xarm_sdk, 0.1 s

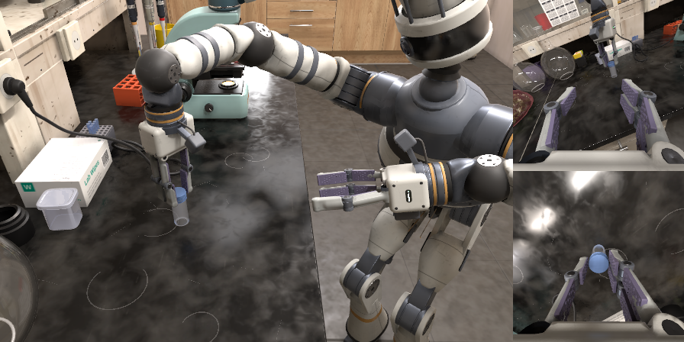R 558 -248 83, 0 0 -100, 99 10 0, 34. L 443 8 148, 57 -78 -24, -81 -50 -30, 75. Camera 866 307 539, -56 -61 -56, -73 69 -1
right.set_servo_cartesian([558.2, -248.4, 83.1, -179.9, -0.1, 95.7])
right.set_gripper_position(242)
left.set_servo_cartesian([442.8, 8.3, 147.7, -128.3, -67.2, -107.6])
left.set_gripper_position(529)

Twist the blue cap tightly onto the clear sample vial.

right.set_servo_cartesian([558.3, -248.1, 83.1, -179.9, -0.1, 95.8])
right.set_gripper_position(302)
left.set_servo_cartesian([442.8, 8.4, 147.7, -128.2, -67.3, -107.6])
